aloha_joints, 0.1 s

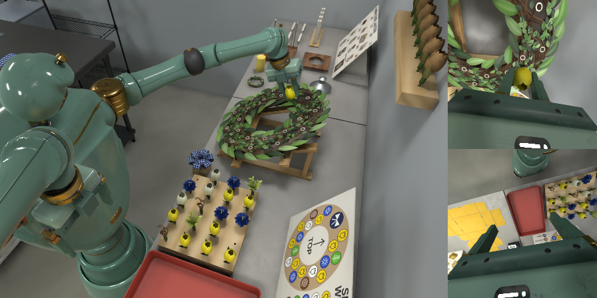R joints 134 42 -79 115 -99 138 -149, 307 -165 432, 0 0 -100, 0 100 0, 110. L joints 95 62 -62 60 111 -107 -61, 579 560 294, 41 0 -91, 91 1 41, 33. Torso joints 351. Base. Camera 662 -338 971, -24 62 -75, 94 35 -1
[1.650, 1.084, -1.086, 1.043, 1.943, -1.862, -1.058, 0.30, 2.337, 0.731, -1.376, 2.013, -1.736, 2.405, -2.600, 1.00, 0.351, 0.000, 0.000, 0.000]

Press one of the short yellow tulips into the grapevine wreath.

[1.629, 1.077, -1.084, 1.032, 1.923, -1.828, -1.079, 0.25, 2.337, 0.731, -1.376, 2.013, -1.736, 2.406, -2.600, 1.00, 0.351, 0.000, 0.000, 0.000]
